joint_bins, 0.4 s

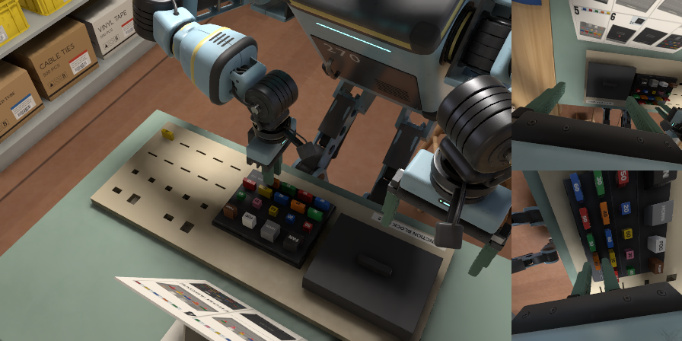R joints 133 15 -99 105 97 -82 -8, 445 -7 71, 0 0 -100, 99 11 0, 20. L joints 154 47 -97 80 108 -108 35, 555 332 286, 0 0 -100, 0 -100 0, 110. Torso joints 297. Camera 941 368 819, -49 -42 -76, -61 79 -3

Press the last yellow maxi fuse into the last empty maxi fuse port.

130 154 130 144 128 124 119 46 128 128 128 128 128 128 128 255 128
